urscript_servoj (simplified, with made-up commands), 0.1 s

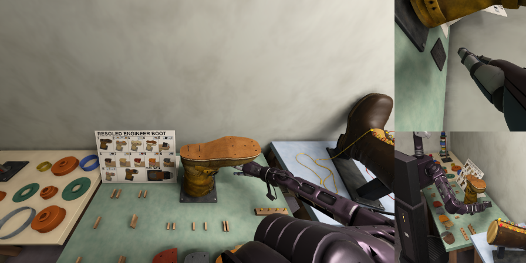R joints -56 55 26 106 -56 10 72, 336 -441 100, 52 -30 -80, 75 62 25, 26, tips 51 85 64, 22 120 82, 4 126 88, -14 119 86, -32 101 74. Torso joints 633. Base. Camera 123 -45 683, 66 -38 -65, -50 -87 0
servoj([-0.9691, 0.9654, 0.4618, 1.8421, -0.9734, 0.1663, 1.2616])
rq_move(173)
set_thumb([0.051, 0.085, 0.064])
set_index([0.022, 0.120, 0.082])
set_middle([0.004, 0.126, 0.088])
set_ring([-0.014, 0.119, 0.086])
set_little([-0.032, 0.101, 0.074])
set_torso([0.633])
set_base([0.000, 0.000, 0.0000])

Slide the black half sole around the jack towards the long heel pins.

rq_move(224)
set_thumb([0.046, 0.078, 0.074])
set_index([0.023, 0.109, 0.092])
set_middle([0.004, 0.073, 0.106])
set_ring([-0.012, 0.086, 0.102])
set_little([-0.032, 0.093, 0.081])
